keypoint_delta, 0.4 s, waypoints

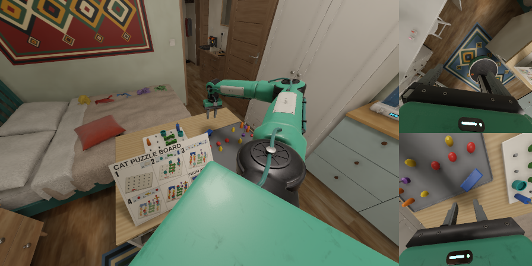R 80 530 729, -1 100 0, -97 -1 -23, 38. L -645 248 -195, 0 100 0, 57 0 82, 110. Base. Head -55 43. Camera 695, 0 68 73, 100 0 0

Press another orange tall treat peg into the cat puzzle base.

R615500516486499528514500475 L500500500 B500500500
